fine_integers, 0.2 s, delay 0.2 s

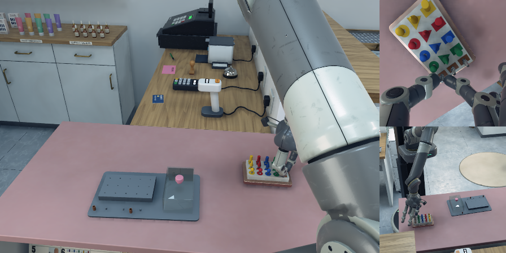R 569 -227 63, 3 -6 -100, 51 -86 7, 6, tips 0 -17 176, 30 102 174, 0 12 178, -30 99 175. Base. Camera -74 253 697, 81 -21 -55, -24 -97 1
56948,-22659,6302,29666,8179,189,578,0,-1680,17577,3035,10179,17370,0,1228,17842,-3034,9905,17509,0,0,0

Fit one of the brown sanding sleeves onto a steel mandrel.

56950,-22663,6499,29667,8178,189,1499,0,-2035,17535,3034,11938,16169,0,1834,17837,-3034,11709,16357,-1,0,0
